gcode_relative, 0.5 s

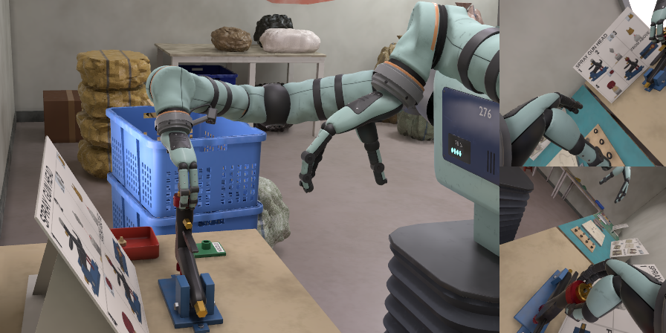R 547 -159 975, -1 0 -100, 3 100 0, 36, tips 13 15 104, 21 64 105, 5 63 105. L 418 200 1111, 0 0 -100, -100 0 0, 81, tips 13 10 103, 18 -89 104, 3 -90 105. Base. Camera 762 948 1350, -27 -92 -27, -96 27 4

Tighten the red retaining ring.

T1 G91 G1 X0.2 Y-0.1 Z-0.9 A-0.2 B0.0 C58.9 S51.8
T1 M100 (thumb) 0.3 -8.6 0.1
T1 M100 (index) -0.2 8.3 -0.1
T1 M100 (middle) 0.8 8.8 0.2
T2 G91 G1 X0.3 Y0.1 Z-0.1
